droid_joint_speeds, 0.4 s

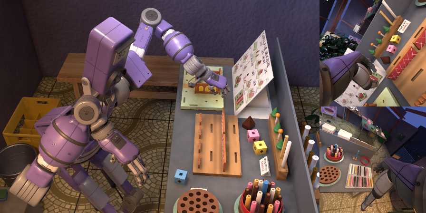R joints 148 62 -64 108 -86 110 -134, 418 -271 1284, 0 0 -100, 100 0 0, 96, tips 15 -12 123, 21 106 124, 4 106 125, -13 107 122. L joints 70 119 -62 132 45 -50 58, 347 509 978, -4 35 -94, -96 -29 -6, 24, tips 15 -28 124, 24 -67 126, 6 -67 126, -10 -40 66. Torso joints 413. Base. Camera 911 -820 2171, -42 62 -66, 84 54 -3

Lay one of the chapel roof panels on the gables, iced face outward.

[0.00, 0.00, 0.00, 0.00, 0.00, 0.00, 0.00, 0.00, 0.000, 0.000, 0.000, 0.000, 0.000, 0.000, 0.000, 0.000, 0.000, 0.000, 0.000, 0.000, 0.00, 0.00, 0.00, 0.00, 0.00, 0.00, 0.00, 0.75, 0.000, 0.000, 0.000, 0.000, 0.000, 0.000, 0.000, 0.000, 0.000, 0.000, 0.000, 0.000, 0.000, -0.006, -0.061, -0.066]
